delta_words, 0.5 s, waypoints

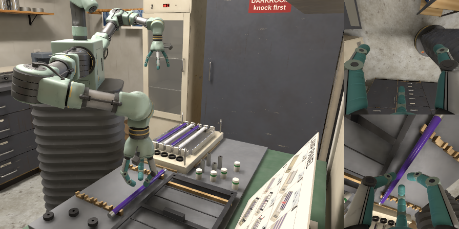R -91 449 727, 0 100 0, -88 0 48, 27, tips 0 -22 147, 18 12 146, -18 11 146. L -87 218 1677, 0 100 0, 10 0 -99, 142, tips 0 82 147, 71 -41 147, -71 -41 147. Base. Camera 1359, 1 30 95, 100 -2 0

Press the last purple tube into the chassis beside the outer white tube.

R down 24 away 1 open 1t500500499i500500500m499500500 L right 0
